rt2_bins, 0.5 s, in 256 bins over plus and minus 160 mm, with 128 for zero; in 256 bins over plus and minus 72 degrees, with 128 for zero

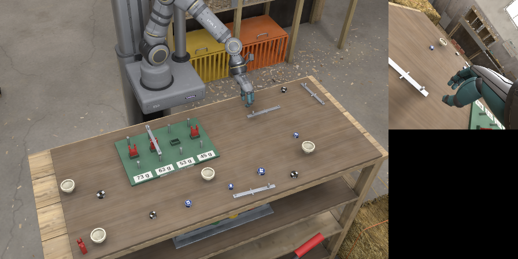R 401 256 109, 0 0 -100, 100 2 0, 24, tips 13 21 105, 20 57 106, 6 58 106. Base. Camera 1423 -364 1160, -65 26 -72, 37 93 -1

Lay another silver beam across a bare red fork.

0 128 128 128 128 128 128 181 128 128 128 128 128 128 128 128 128 128 190 128
